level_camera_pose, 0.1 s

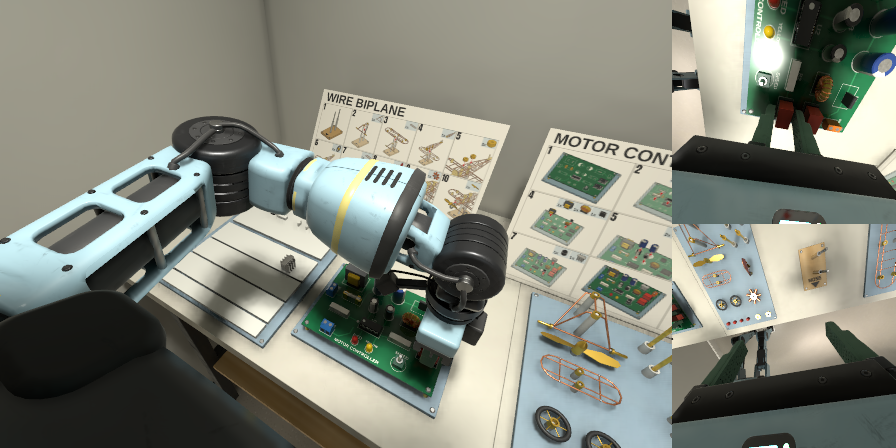R 490 165 -18, 0 100 0, 85 0 -52, 110. L 146 451 224, 1 100 0, 51 0 86, 25. Base. Head 31 41. Camera 490, 0 66 75, 100 0 0
R623541246500600500585500448110 L537613306501600500551500586025 B500500500 E500500

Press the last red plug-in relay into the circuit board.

L536613306500600500551500586032
